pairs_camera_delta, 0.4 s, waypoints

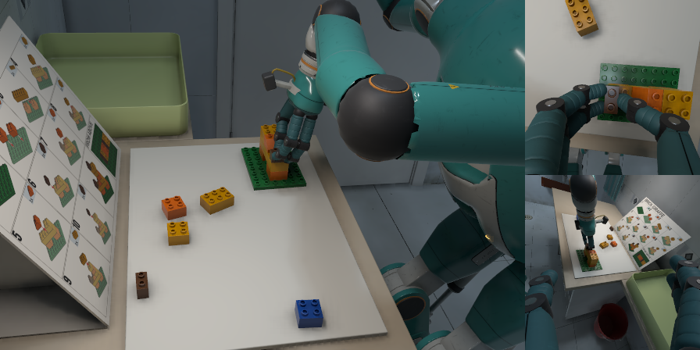R 97 -411 1080, -38 79 -49, -86 -49 -13, 126, tips 0 -75 146, 12 74 147, -12 74 147. L 33 -43 953, -35 83 44, -23 -53 81, 10, tips 0 13 143, 12 -14 145, -12 -14 145. Base. Camera 586, 6 -81 -58

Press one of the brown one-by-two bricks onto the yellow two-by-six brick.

R: position x=-1 y=+0 z=+0 | L: position x=+0 y=+6 z=+4 rotation rx=+0.0 ry=+0.2 rz=-0.2 grip=-10 thumb thumb_x=+0 thumb_y=-18 thumb_z=-8 index index_x=+0 index_y=+16 index_z=-6 middle middle_x=+0 middle_y=+16 middle_z=-6 | base forward=+0 left=+0 turn_left=+0.0
